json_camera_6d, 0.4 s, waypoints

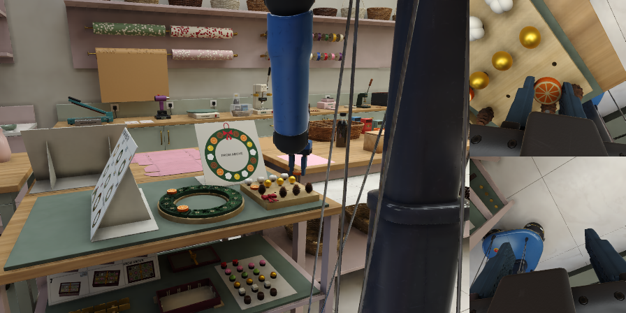R 714 -71 1324, 1 97 24, 100 -3 8, 94. L 242 58 1250, 1 97 24, 90 9 -42, 35. Base. Camera 466, -1 -97 -24
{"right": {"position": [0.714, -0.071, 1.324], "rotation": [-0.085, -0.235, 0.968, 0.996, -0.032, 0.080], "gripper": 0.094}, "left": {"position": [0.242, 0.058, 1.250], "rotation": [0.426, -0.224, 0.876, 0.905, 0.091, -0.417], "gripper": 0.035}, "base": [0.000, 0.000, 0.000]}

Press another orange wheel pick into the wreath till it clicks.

{"right": {"position": [0.713, -0.071, 1.324], "rotation": [-0.085, -0.236, 0.968, 0.996, -0.033, 0.080], "gripper": 0.094}, "left": {"position": [0.108, 0.058, 1.173], "rotation": [0.425, -0.218, 0.878, 0.905, 0.091, -0.416], "gripper": 0.000}, "base": [0.000, 0.000, 0.000]}
